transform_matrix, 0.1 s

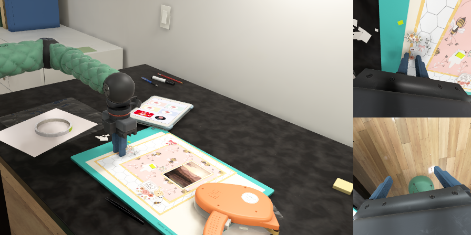R 805 7 174, 0 0 -100, 0 -100 0, 110. L 358 704 21, 1 0 -100, 100 0 1, 18. Camera 1115 134 603, -61 66 -44, 71 70 8
right matrix: 1.000 -0.001 -0.001 0.805 -0.001 -1.000 -0.002 0.007 -0.001 0.002 -1.000 0.174; gripper: 0.110
left matrix: 0.001 1.000 0.006 0.358 1.000 -0.001 0.003 0.704 0.003 0.006 -1.000 0.021; gripper: 0.018

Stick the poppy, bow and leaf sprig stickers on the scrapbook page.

right matrix: 1.000 -0.001 0.000 0.805 -0.001 -1.000 -0.001 0.007 0.000 0.001 -1.000 0.174
left matrix: 0.000 1.000 0.006 0.358 1.000 0.000 0.004 0.704 0.004 0.006 -1.000 0.020; gripper: 0.012
